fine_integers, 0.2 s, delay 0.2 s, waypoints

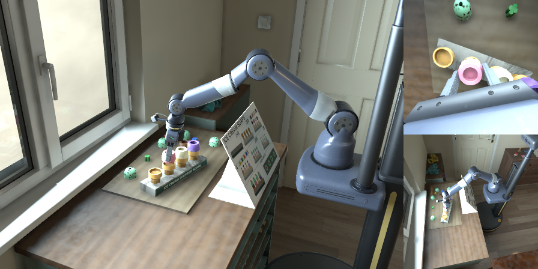R 674 191 134, 16 6 -98, 35 -94 0, 55. Base. Camera 34 1418 900, 34 -83 -44, -92 -39 2
67418,19117,13390,-30543,-5506,-2688,5493,0,0,0

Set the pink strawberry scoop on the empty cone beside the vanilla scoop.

67408,19278,11838,-30567,-5367,-2709,5176,-1,-60,-1
